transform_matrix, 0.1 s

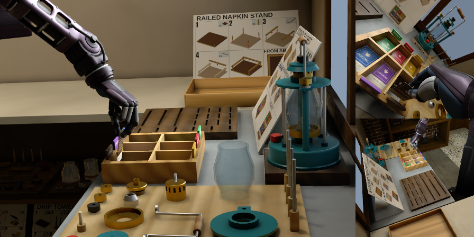R 143 -534 927, -17 -1 -99, 74 -67 -12, 0, tips 13 33 104, 21 44 106, 6 46 105, -8 35 48, -18 35 44. Base. Camera -390 -1686 1263, 49 84 -24, 85 -52 -6
matrix: 0.654 0.737 -0.167 0.143 0.747 -0.665 -0.013 -0.534 -0.120 -0.116 -0.986 0.927; gripper: 0.000; thumb: 0.013 0.033 0.104; index: 0.021 0.044 0.106; middle: 0.006 0.046 0.105; ring: -0.008 0.035 0.048; little: -0.018 0.035 0.044
base: 0.000 0.000 0.000

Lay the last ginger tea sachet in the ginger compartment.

matrix: 0.644 0.747 -0.165 0.145 0.756 -0.654 -0.014 -0.535 -0.118 -0.115 -0.986 0.909; thumb: 0.015 0.041 0.102; index: 0.019 0.039 0.104; middle: 0.005 0.042 0.103
